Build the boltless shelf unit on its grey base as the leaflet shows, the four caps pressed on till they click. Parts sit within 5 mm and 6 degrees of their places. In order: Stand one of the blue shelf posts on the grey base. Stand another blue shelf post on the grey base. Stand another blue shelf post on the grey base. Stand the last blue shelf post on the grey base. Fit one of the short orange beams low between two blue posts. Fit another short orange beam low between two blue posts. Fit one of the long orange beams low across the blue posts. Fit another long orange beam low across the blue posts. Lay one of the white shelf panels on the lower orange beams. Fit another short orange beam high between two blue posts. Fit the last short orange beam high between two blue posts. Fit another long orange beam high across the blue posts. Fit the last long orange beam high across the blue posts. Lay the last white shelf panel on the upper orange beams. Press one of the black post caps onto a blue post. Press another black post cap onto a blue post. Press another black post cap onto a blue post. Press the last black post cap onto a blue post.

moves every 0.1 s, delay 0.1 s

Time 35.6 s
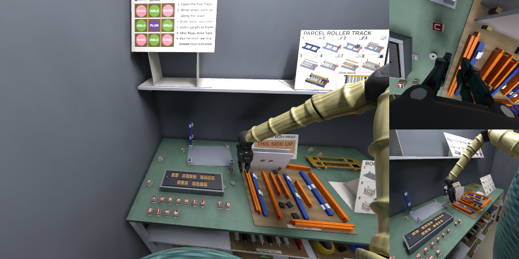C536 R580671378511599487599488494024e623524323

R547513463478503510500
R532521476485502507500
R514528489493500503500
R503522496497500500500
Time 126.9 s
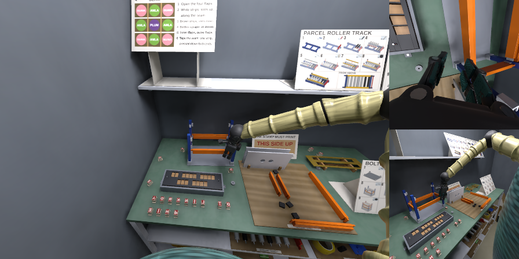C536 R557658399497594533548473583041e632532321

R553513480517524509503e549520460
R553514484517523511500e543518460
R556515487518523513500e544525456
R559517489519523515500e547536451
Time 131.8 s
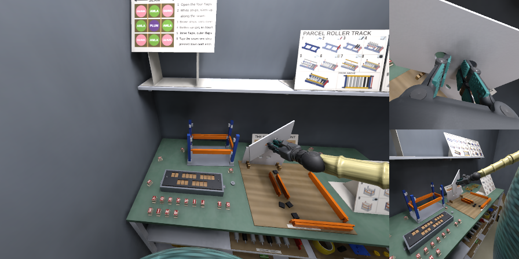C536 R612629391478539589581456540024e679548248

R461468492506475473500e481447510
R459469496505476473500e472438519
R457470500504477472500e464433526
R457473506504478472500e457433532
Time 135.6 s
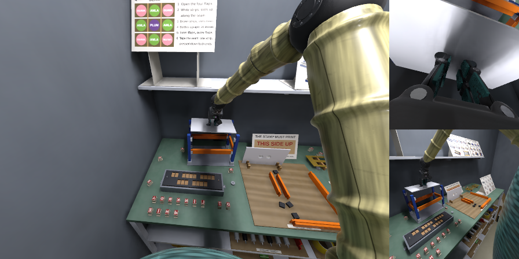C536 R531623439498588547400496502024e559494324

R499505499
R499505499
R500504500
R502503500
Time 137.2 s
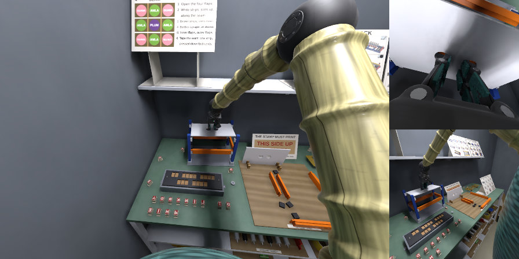C536 R531633439501591541400500501024e558500329

R500504502
R500505501
R500505500
hold
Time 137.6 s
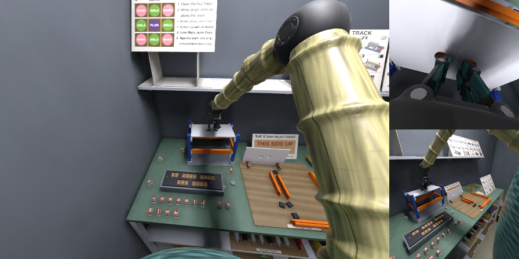C536 R531635440501591541400500501024e558502330

hold
hold
R500509499
R500519499501500500500
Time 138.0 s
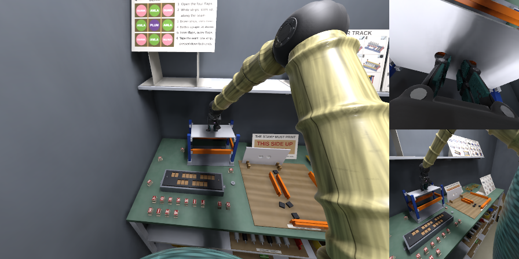C536 R531636440501591541400500502024e557502331

R499527499
R499529499501500500500
R499529498501500500500
R500527498
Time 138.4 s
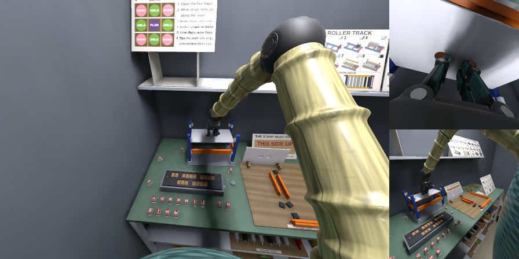C536 R531648439500591542400500501024e553507334

R500524498501500500500
R500519499
R500513498
R499508499
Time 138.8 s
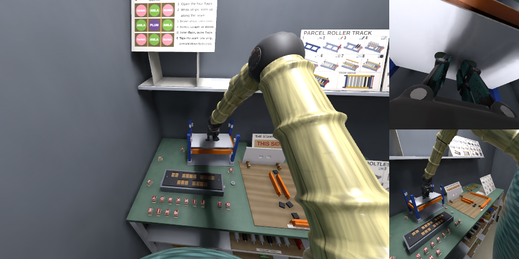C536 R531658439500590543400500501024e548513338

R499505501
R500505502501500500500
R500505500502500500500
R500505498504500500500
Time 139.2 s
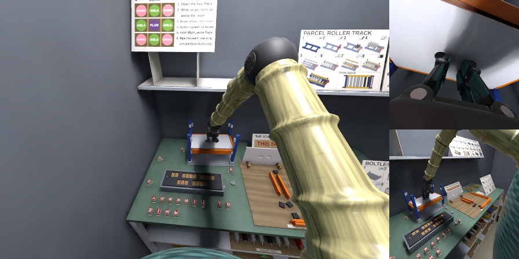C536 R531661440500590544400500501024e545516339

hold
R499501498
hold
hold
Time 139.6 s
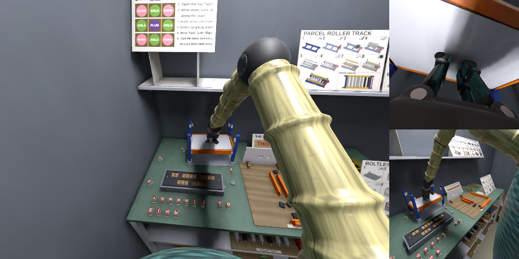C536 R531661439500589546400500502024e542516339

hold
R500500500500500500518
R500499500
hold
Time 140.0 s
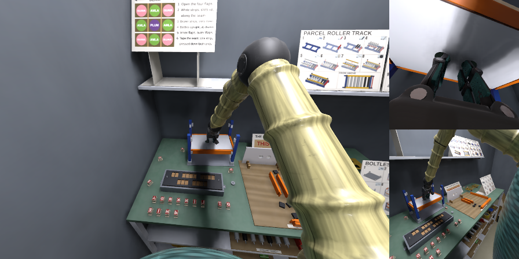C536 R531661439501589546400500502039e542515339

hold
hold
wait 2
R500490494
R502482486499500500497
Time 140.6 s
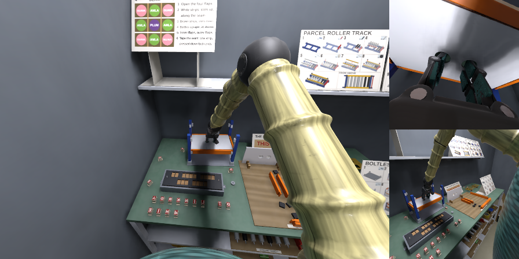C536 R531661439500589546400500502042e542515339

R509482472496500500500e520476487
R517491458491500500492
R527498450488501501500
R534504446486501501494
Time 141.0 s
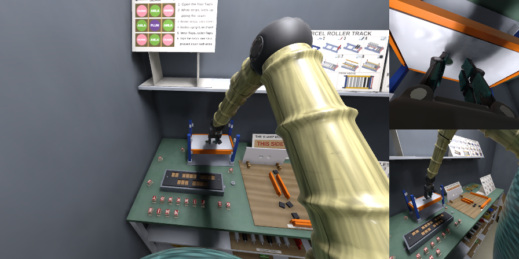C536 R535655428501591541400500502034e549506334

R538507446484501501500
R542508448484501501497
R547510453483500501500
R550512458483500501500e573512491
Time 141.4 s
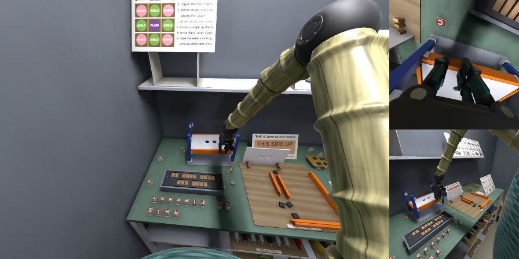C536 R550657406500598522400499503025e572501329

R554513463483501501500
R557514467483501501500
R559514472484501501500
R560514475484501500500e551526492
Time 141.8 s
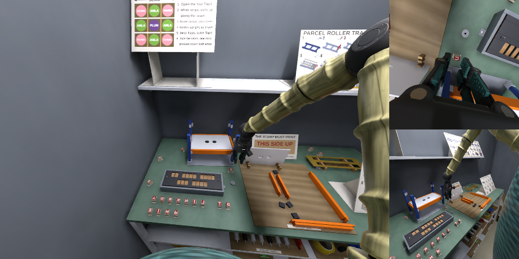C536 R572662389498600498400498504025e600507325

R562514478484501500500e545528493
R563515481484501500500e538529495
R562515481484500500500
R562513480484500500500
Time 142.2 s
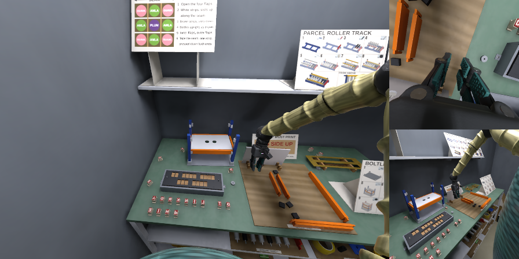C536 R598668380497597476400498505025e620518321

R562512478484501500500e525528498
R561512477484501500500e523529498
R559514476485501500500e519530501
R552516478486500500500e514530504
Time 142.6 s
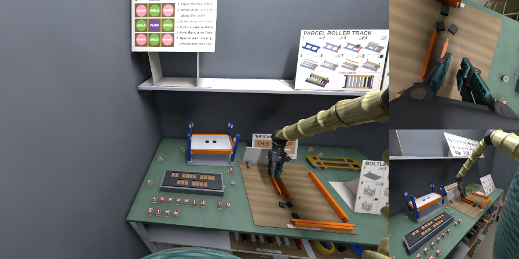C536 R624673371495589455400498507025e631529320

R533521485491500499500
R515525493496500499500
R504518498498500499500
R501508500
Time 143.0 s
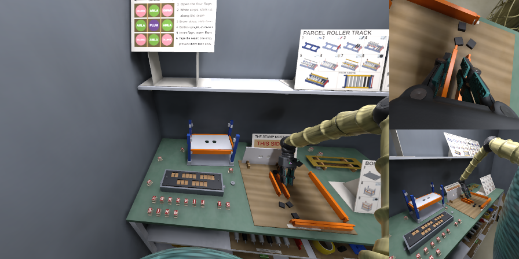C536 R639682364495582443400498507025e635541322

R499502500
hold
hold
hold
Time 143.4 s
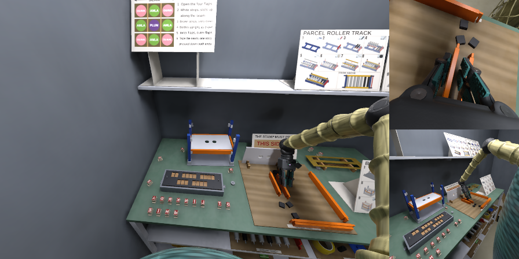C536 R640684364495582442400499507025e635543323

hold
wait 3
R499507500
R499515499
R499519499
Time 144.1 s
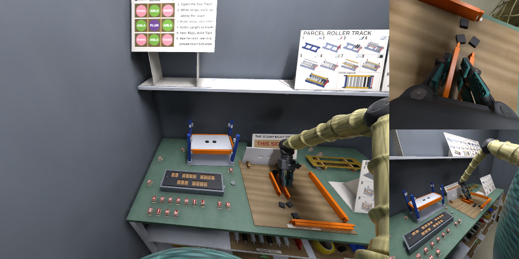C536 R640686365495582442400499507025e635544324

R499518500
R499510500
R499503500
hold
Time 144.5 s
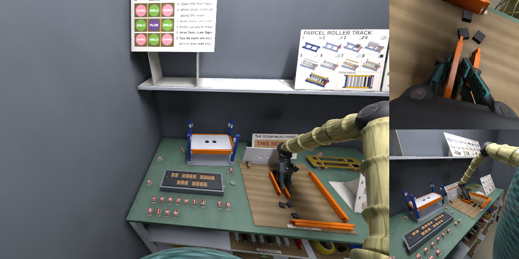C536 R639693364495581442400499507025e634549326

R499499500500499500475
R500500500
hold
hold
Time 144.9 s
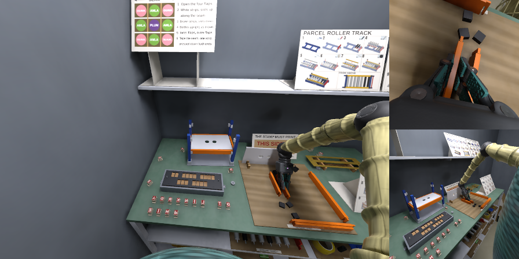C536 R640693364495581442400499507012e634549326

hold
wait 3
R499489499e504492494
R498477500501500500500
R491467503502496502500
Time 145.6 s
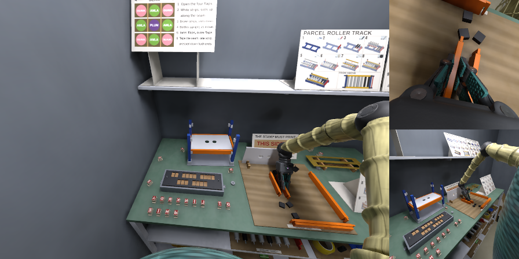C536 R640691364496581442400499506012e634548325

R481463506504491504500
R464466513507482507500
R451471519510473510500e492472493
R443475522511469511500e491475494
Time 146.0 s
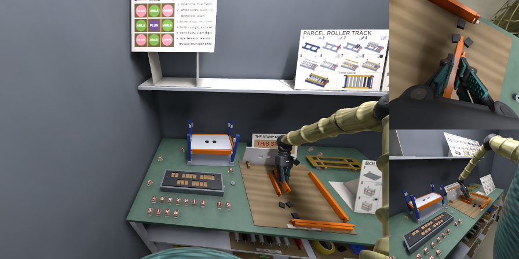C536 R632677367498585448401493492012e633535321

R442475522512469511500e491477494
R441475522512468510500e490478495
R442475521512468510500
R440475522512467509500
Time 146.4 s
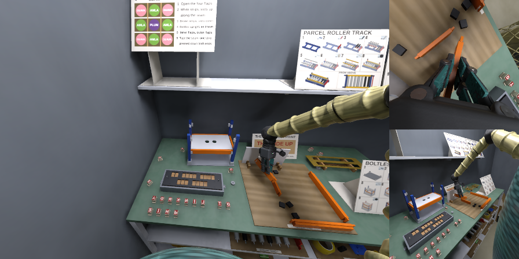C536 R607667377506593464417484446012e629525319

R441476521511468508500
R440475521511467507500e487487501
R441475521511467505500e487489502
R443476522510467503500e482489505
